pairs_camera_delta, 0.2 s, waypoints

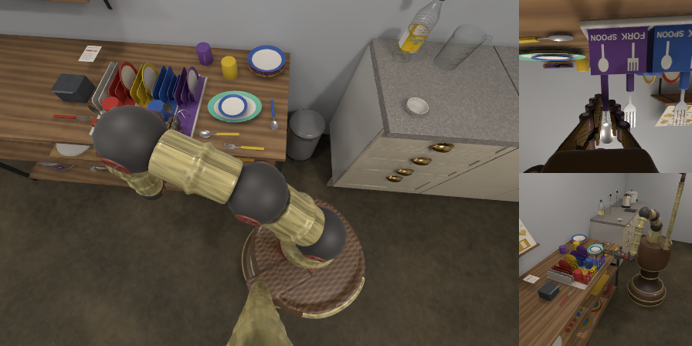R -337 -198 840, 9 -90 42, -100 -9 3, 13. Base. Camera 833, 1 -40 -92

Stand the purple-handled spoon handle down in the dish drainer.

position x=+0 y=+12 z=+26 rotation rx=-0.1 ry=-0.2 rz=-0.5 grip=-13 | base forward=+0 left=+0 turn_left=+0.0
